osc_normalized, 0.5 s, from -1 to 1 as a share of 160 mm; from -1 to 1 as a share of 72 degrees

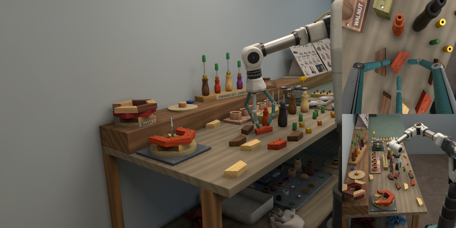R 426 -396 50, -5 -14 -99, -94 35 0, 59, tips 0 -36 200, 31 18 199, -31 18 200. Base. Camera -87 833 403, 62 -75 -22, -78 -62 -7

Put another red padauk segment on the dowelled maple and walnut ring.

[-0.004, -0.008, -0.002, -0.003, -0.001, -0.006, 0.33, 0.000, 0.000, 0.000, 0.000, 0.000, 0.000, 0.000, 0.000, 0.000, 0.000, 0.000, 0.000]
